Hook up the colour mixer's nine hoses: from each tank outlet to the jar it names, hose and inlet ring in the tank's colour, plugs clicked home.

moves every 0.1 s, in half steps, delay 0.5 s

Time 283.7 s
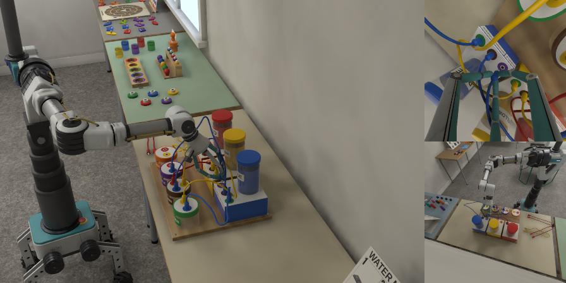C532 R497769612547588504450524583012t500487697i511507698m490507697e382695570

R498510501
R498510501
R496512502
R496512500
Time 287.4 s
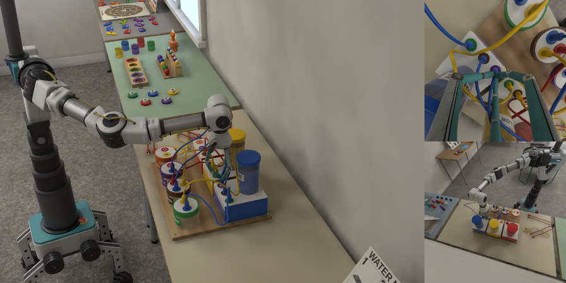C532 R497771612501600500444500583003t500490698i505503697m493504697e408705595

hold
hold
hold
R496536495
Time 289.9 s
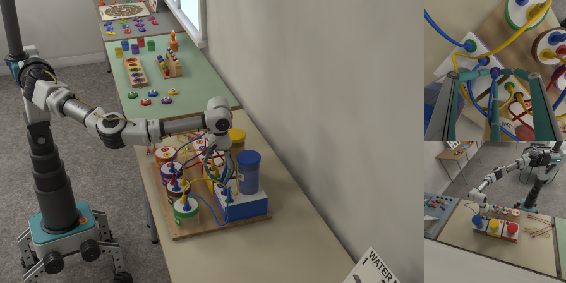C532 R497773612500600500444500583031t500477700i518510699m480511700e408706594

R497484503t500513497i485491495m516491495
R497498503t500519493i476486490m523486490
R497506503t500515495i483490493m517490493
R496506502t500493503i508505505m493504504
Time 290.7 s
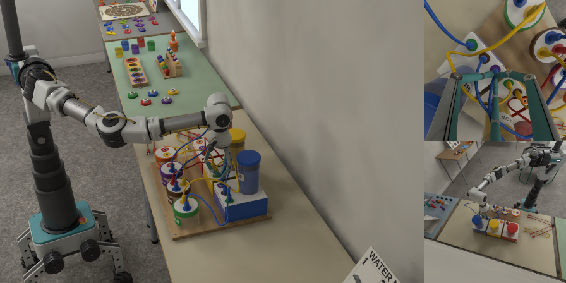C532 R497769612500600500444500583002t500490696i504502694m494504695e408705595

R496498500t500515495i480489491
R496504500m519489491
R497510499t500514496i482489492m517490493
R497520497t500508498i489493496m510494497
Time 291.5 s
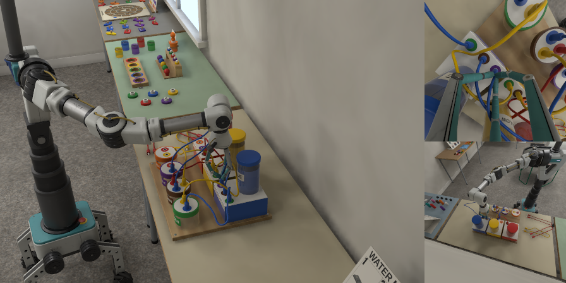C532 R497771612501600500444500583001t500491697i505503697m495503696e408705595

R498542494
hold
hold
hold
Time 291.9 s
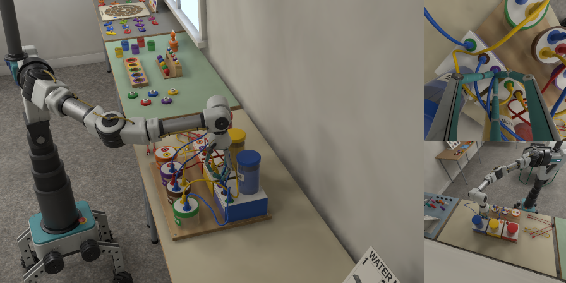C532 R497772612501600501444500583004t500490697i506504697m493505697e408706595

hold
R501512497
R500494500
R501484502t500501501i497497500m502496500
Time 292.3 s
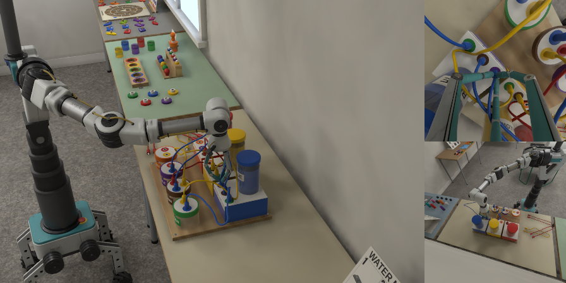C532 R496773612501600501444500583006t500490697i507505697m493507698e408707595

R499476503t500496502i503500501m496499501
R499472503t500490501i510504501m489503501
R497468503t500495501i506502501m493501501
R495456504t500492501i508504501m489504501
R495438504t500489500i509505500m486506500
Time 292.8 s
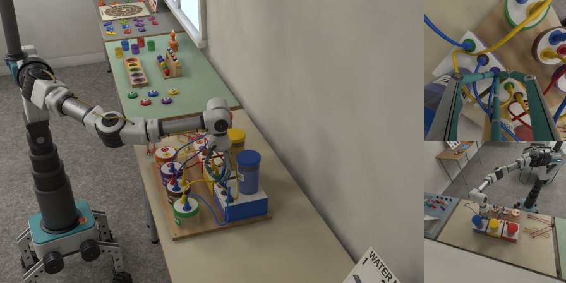C532 R496773612501600501444500583007t500490697i507506698m493507698e408706595

R496410502t500486500i512507500m481510500
R495384504m483509500
R495362504498500496500i505503500m488507499
R493350505498500490500
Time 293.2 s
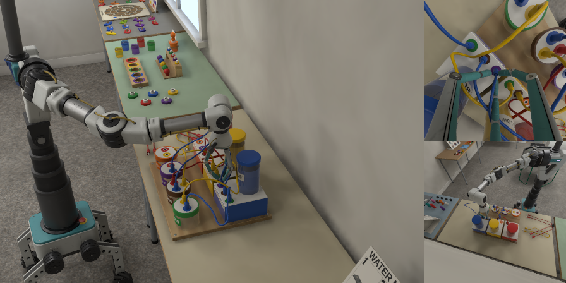C532 R497770612500600500444500583020t500482699i514508699m487509699e408705595

R493344503496500486500m498501500
R492344501495500483500m504497501
R492344501495500483500m508496501
R490350506496498484500t500503500i498499500m501500500
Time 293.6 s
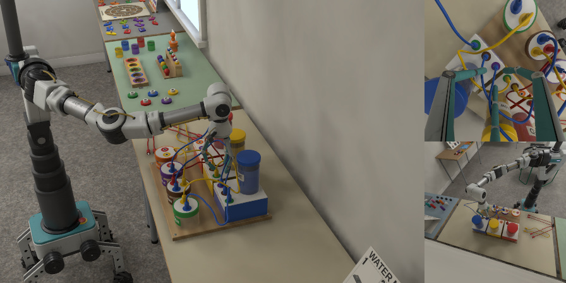C532 R497757612500600500444500583050t500469699i525515699m470517699e409700595

R471380529494490490500t500508500i493496500m503499500e499448503
R450422556490478498500t500511500i491495500m506496500
R427480585484464502500t500505500i496498500m510494500
R413526599481452506500t500504500i497498500m510494500
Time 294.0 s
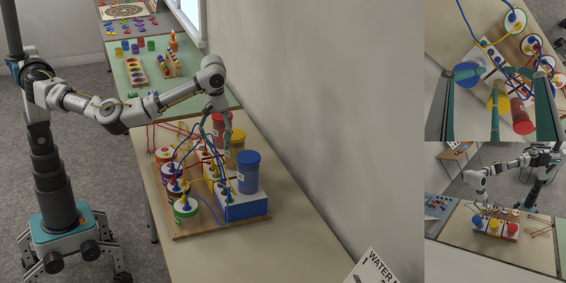C532 R497731612508600499444505583056t500468699i527516699m465520699e409691595

R408556608478446509500t500503499i496498499m502499499e484510476
R407568608479444511500t500511497i487493496m508496497e489508485
R407572608479446513500t500500501i499500500m503498500e498502496
R408576608482450514500t500504500i495497499m508495499e503504503
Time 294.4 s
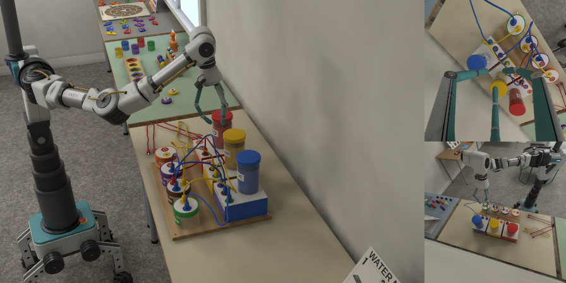C532 R494710616515599496441512579042t500476699i521512699m471517699e409683595

R409576605484452513500t500494502i507503503m500500502e509498511
R409576605484454513500i504502501e518500523
R409578603484456513500e520494528
R411582602485458515500e531502543
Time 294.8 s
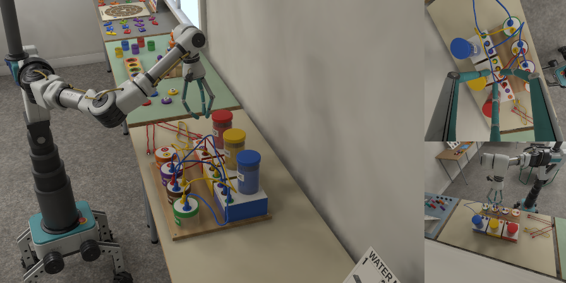C532 R479716632514598487420519557026t500483698i515509698m479512698e406683592

R413580603486458514500e533494549
R412584600486458514500e537498563
R414582601485458515500e541490572
R413580599485458517500e544498584
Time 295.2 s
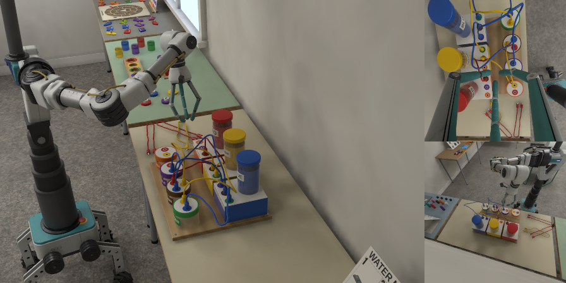C532 R464729650512597480406518528025t500481700i516509699m484509699e408683594

R412586600485458517500e545510598
R416588600486458519500e544512610
R415588598484456520500e540512618
R416590596485456521500e535520624
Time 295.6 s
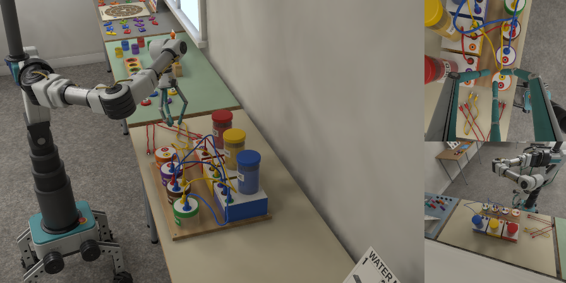C532 R449744667511596473401512502028t500480700i518510699m483510699e414682603

R420592594485456521500
R421594591487460521500
R424594584490466517500
R435590573493474514500
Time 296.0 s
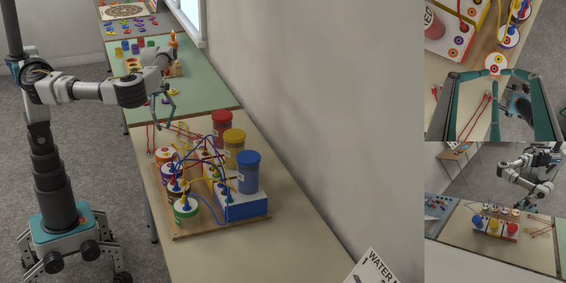C532 R435758684509594466403501477028t500480700i518510699m483510699e422682620

R448578558495482509500
R461566542498490505500
R475550528
R485538515
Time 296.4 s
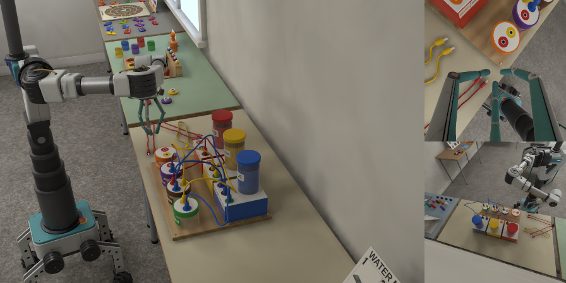C532 R421774699507591459413486453028t500480700i518510699m483510699e427687644

R492522508
R494512502
R496504502500498500500
R498500501
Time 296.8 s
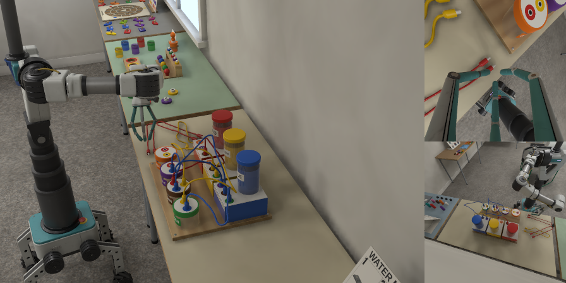C532 R411789710507590456421478443028t500480700i518510699m483510699e427697660

hold
hold
hold
R515512494
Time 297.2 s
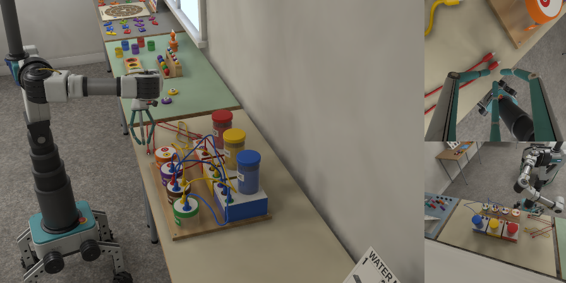C532 R409794712507590456421478443028t500480700i518510699m483510699e427700662

R528526488500498500500
R527536487
R516534491
R503526497
R497520499
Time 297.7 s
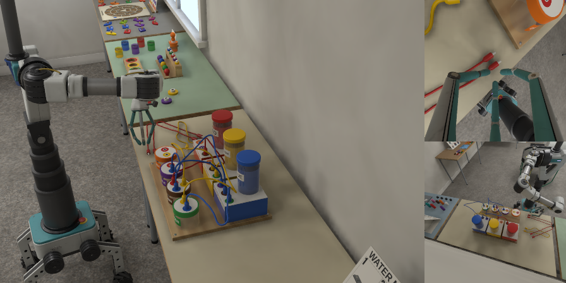C532 R409794712507590456421478442028t500480700i518510699m483510699e427700663

R497512497
R498504494
R501504491
R502504488t500501500i499499501
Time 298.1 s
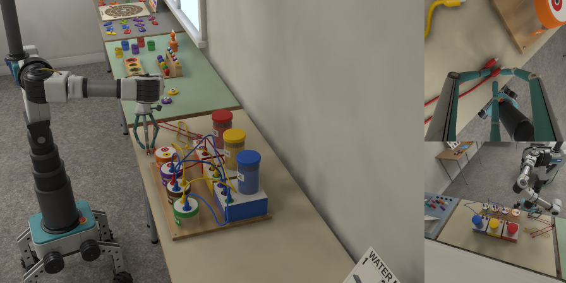C532 R414800710507590456422478442028t500480700i518510699m483510699e427702661

R501504487496500500500t500505499i496497500m505497499
R500504489488500498500t500507498i491494498m509495497
R499504492483500496500t500507498i491495497m509495497
R498504496481500495500t500505499i492495498m507496498
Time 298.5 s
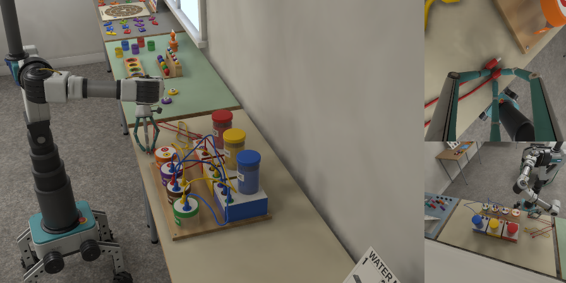C532 R414802710507590456422478442028t500480700i518511699m483510699e426704661

R498502496479500496500t500504499i492496498
R498500496481500497500t500505499i491495498m508496498
Rt500506498i490495497m509495497
R497498499493500499500t500507497i489494496m510495496
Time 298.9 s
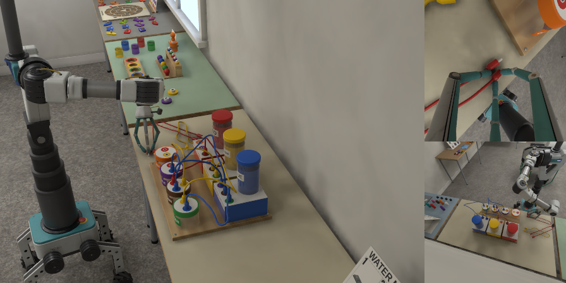C532 R414802707507588454422476442021t500484699i517510699m487507698e426704661

Rt500505498i490495497m509496497
hold
hold
hold
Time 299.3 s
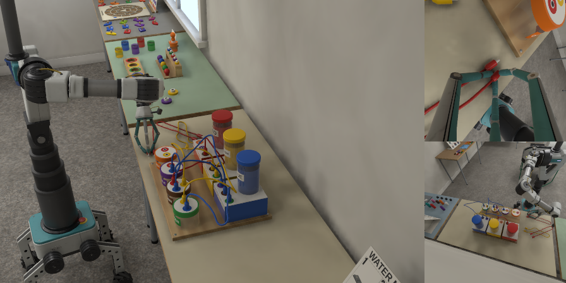C532 R414803706509582444421472445016t500487698i515508698m488506698e425705668

hold
hold
hold
R497500499
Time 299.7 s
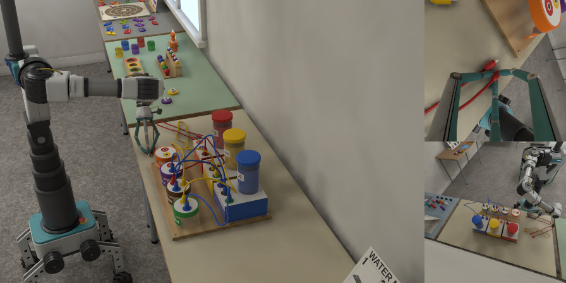C532 R414803706510581442421470446016t500487698i515508698m489506698e425706670

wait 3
R498476501t500510497i484491493m515492494e504480494
R500450500t500514495i479488491m520489491e506452500
R501414497502500499500i478488490e510422492
R500388494m520489491e508396484
R502368488506502498500e505382470
R502354484511504495500e501382450
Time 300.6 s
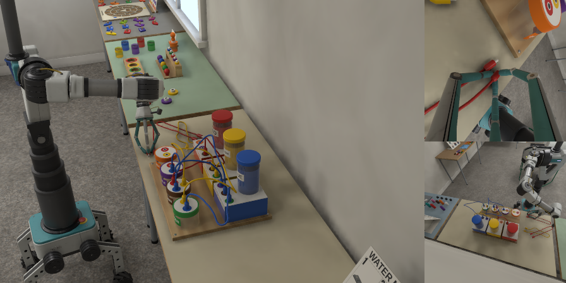C532 R414803706510581442421470446015t500487698i515508698m489506698e425706670

R502350480517506493500t500513496e498392423
R504350474524506490500
R504352474527510487500e479384398
R506354472531512485500e470392387
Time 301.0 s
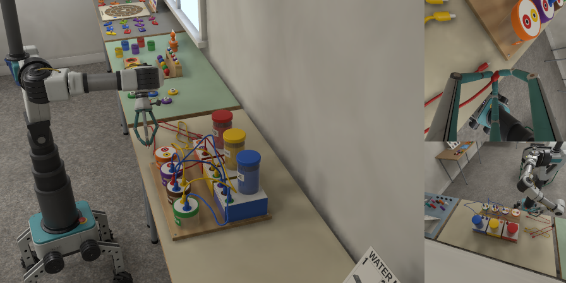C532 R415788705510581443421471446014t500488697i514508698m489506698e426695669

R503356471534516484500e463408379
R504358468536518483500e460436367
R506356467539520484500e453452368
R506356467539522484500e448462370
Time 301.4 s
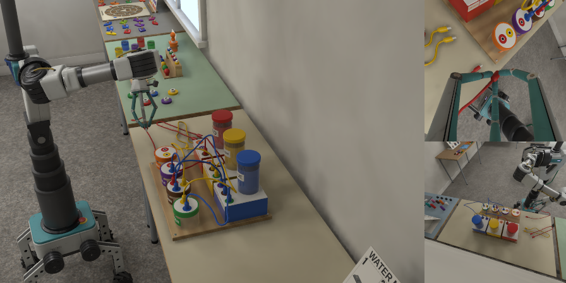C532 R416764702513587452418481445014t500488697i514508698m489506698e426675657

R506354467541522485500e443476370
R506354467544524486500e439486376
R506354467547526487500e438498378
R504354468551528487500e438510387
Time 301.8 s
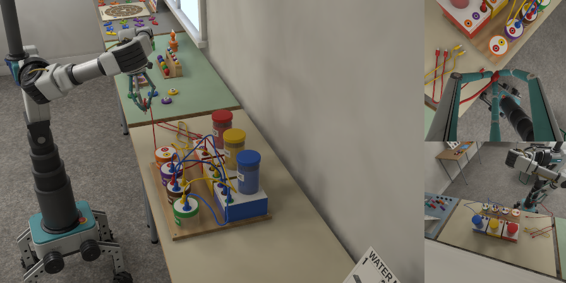C532 R418740698518594470413501451014t500488697i514508698m489506698e420658636

R504356472552532489500e441514399
R506364484553534491500e448512422
R528394521542534496500t500515495i474486488m524488489
R551428559530532500500t500518493i471484486m527486487
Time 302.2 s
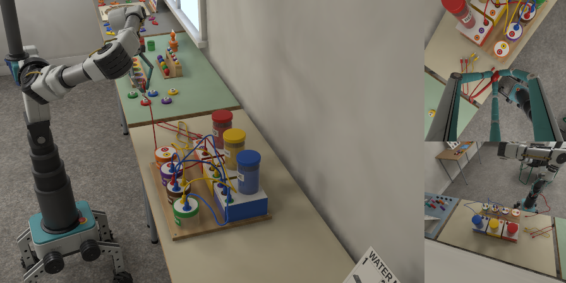C532 R420715693524597492408520466014t500488697i514508698m489506698e411653614

R573462591519530505500t500520492i468483484m530484485
R580480608515530505500
R579490610511530506500
R577492611511532506500t500519493e534472592
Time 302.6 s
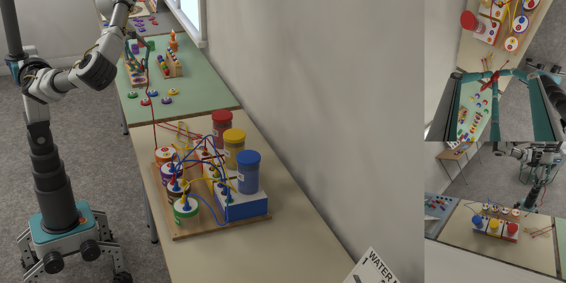C532 R422691691530594517406532492014t500488697i514508698m489506698e401653597

R580496614511532506500e535480600
R581498616511530506500e535488605
R582500618512530504500
R582500620512530504500
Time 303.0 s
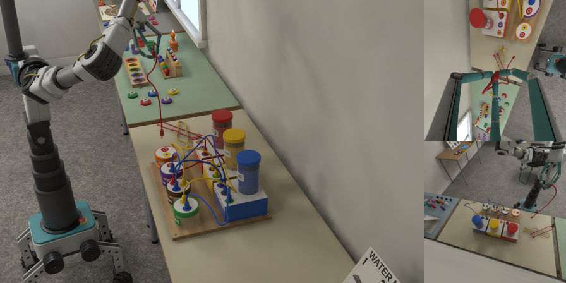C532 R434684706531592522405529513013t500489697i514508698m490506697e404649605

R583502621512530504500
R583506621510530504500
R585516621510530502500
R580530610509530501500
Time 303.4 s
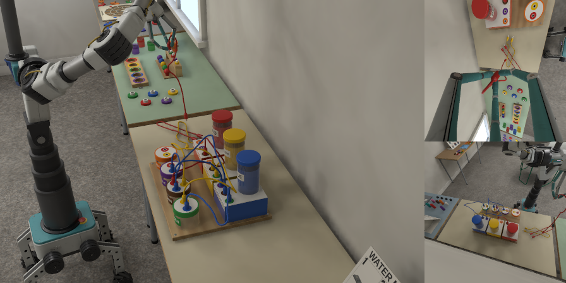C532 R448684725530593522408523532013t500489697i514508698m490506697e410644624

R558560560507530497500
R530590505507532495500i467483483
R507604445506532493500
R497602410505530491500t500511497i476488489m521489491
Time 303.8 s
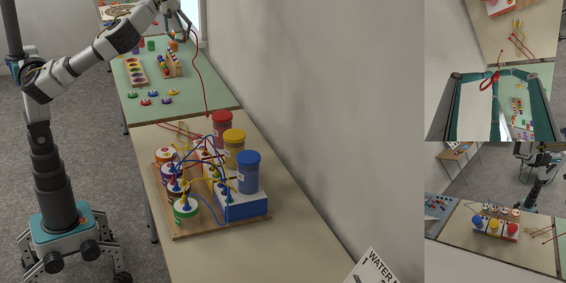C532 R463685746531593522415517549013t500489697i514508698m490506697e415643646

R497596389505530491500i475487488m522489490e509526386
R499592383505530491500t500512496e500522385
R501588383505528491500t500512496i477489489m521490491
R503588384502526490500t500515495i474487488m524488490
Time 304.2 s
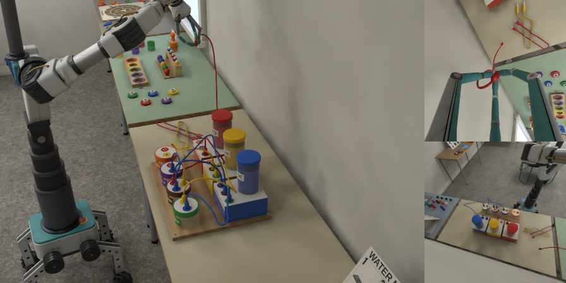C532 R473696755535592519425515565013t500489697i514508698m490506697e416647660

R506594389500522489500t500512496i476488489m522490491
R509602397497518488500m521490491
R507612408495514487500
R504620416492510486500e497542447
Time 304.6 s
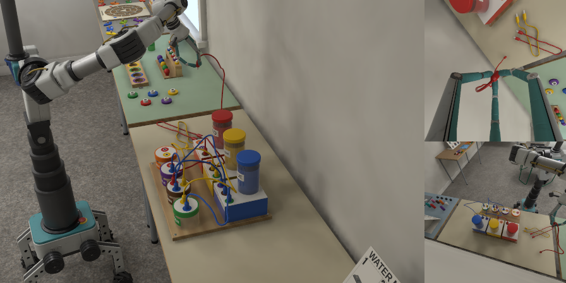C532 R474711739542589516437516576014t500488698i514507698m489506698e418652642

R498626423492506486500
R494626429493504488500
R487618432494502492500
R483606433e495548457
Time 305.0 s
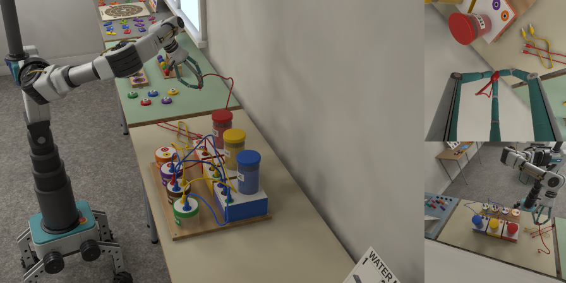C532 R477730717551585510451520585014t500488698i514508698m489506698e418657626

R483582438e489540453
R483560444e486530456
R486538456e486526462
R489526468e488528466
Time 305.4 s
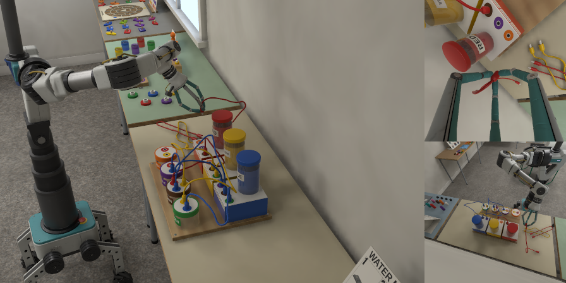C532 R477751703558581504456527586014t500488698i514508698m489506698e417665617

R492512482e491526473
R494504490e495522483
Re498516490
hold
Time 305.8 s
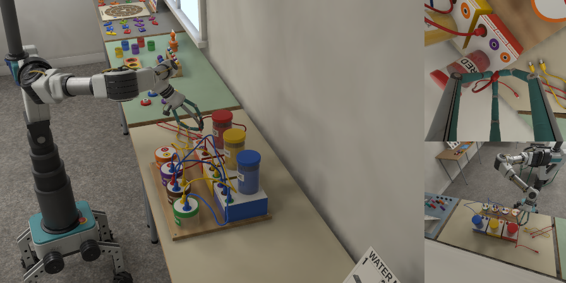C532 R475766692559581504456528586014t500488698i514508698m489506698e416672610

hold
hold
hold
hold
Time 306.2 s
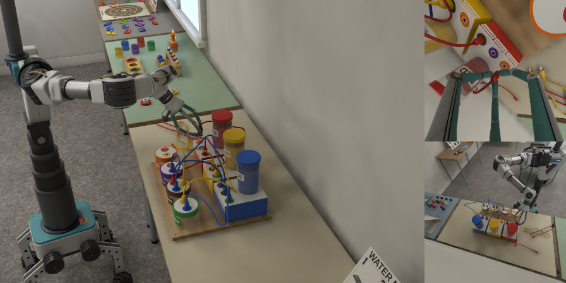C532 R474768689559581503456528586014t500488698i514508698m489506698e415676606

hold
hold
R496496502
hold
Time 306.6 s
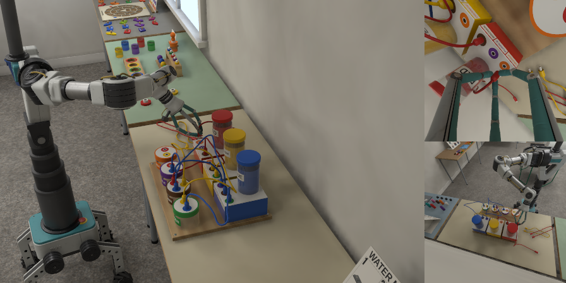C532 R474769688559581503456528586014t500488698i514508698m489506698e414677605

hold
R498496501
R498498501
R498502501499500503500
